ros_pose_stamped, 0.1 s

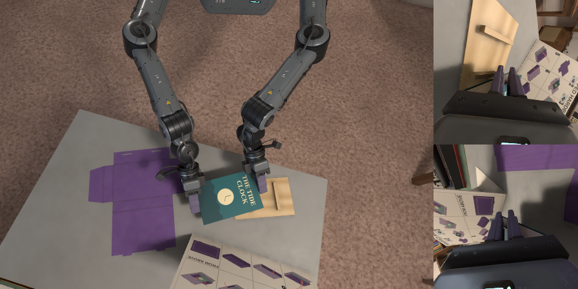R 830 -166 80, 73 14 -67, -65 -19 -74, 13. L 769 62 79, 70 26 -67, 65 17 74, 13. Base. Camera 934 -143 890, -37 6 -93, 2 100 6
right_pose: {position: {x: 0.8299, y: -0.1655, z: 0.0797}, orientation: {x: -0.722, y: 0.561, z: -0.268, w: 0.303}}
right_gripper: {position: 0.0127}
left_pose: {position: {x: 0.7688, y: 0.0622, z: 0.0790}, orientation: {x: 0.546, y: 0.733, z: 0.340, w: 0.222}}
left_gripper: {position: 0.0127}
base: {forward: 0.0000, left: 0.0000, turn_left: 0.000}

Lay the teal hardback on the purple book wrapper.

right_pose: {position: {x: 0.8279, y: -0.1539, z: 0.0815}, orientation: {x: -0.722, y: 0.561, z: -0.263, w: 0.308}}
right_gripper: {position: 0.0124}
left_pose: {position: {x: 0.7686, y: 0.0539, z: 0.0813}, orientation: {x: 0.543, y: 0.735, z: 0.337, w: 0.226}}
left_gripper: {position: 0.0124}
base: {forward: -0.0017, left: -0.0079, turn_left: -0.008}
